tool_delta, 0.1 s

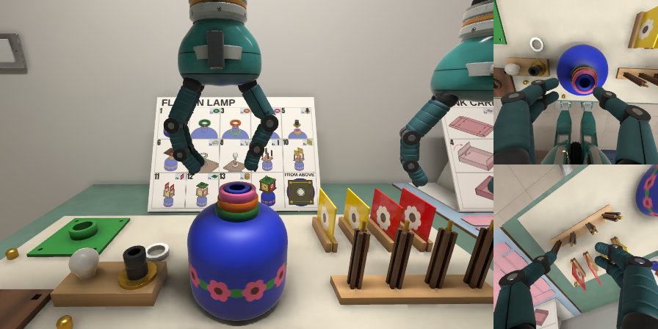R 249 96 264, -1 100 0, -89 -1 46, 58, tips 0 -38 146, 12 36 147, -12 37 146. L -29 80 282, 0 100 0, 100 0 0, 51, tips 0 35 145, 12 -33 146, -12 -34 147. Base. Head 0 17. Camera 281, 0 30 96, 100 0 0

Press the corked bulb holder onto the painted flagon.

R500500500500500500501t500500500i500500500m500500500 L496450504500499500502t500501500i500498500m500499500 B500500500
